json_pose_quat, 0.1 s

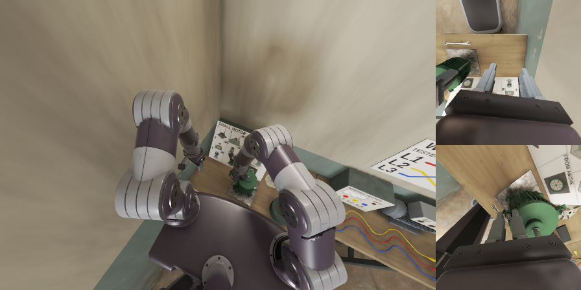R 336 46 189, 0 0 -100, 86 -51 0, 18. L 284 264 298, 0 0 -100, 28 96 0, 50. Base. Camera 8 29 986, 52 21 -83, 38 -92 0
{"right": {"position": [0.336, 0.046, 0.189], "rotation": [0.001, 0.868, 0.496, 0.002], "gripper": 0.018}, "left": {"position": [0.284, 0.264, 0.298], "rotation": [0.002, -0.139, -0.990, 0.000], "gripper": 0.050}, "base": [0.000, 0.000, 0.000]}

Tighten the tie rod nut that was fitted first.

{"right": {"rotation": [0.002, 0.868, 0.496, 0.002], "gripper": 0.024}}
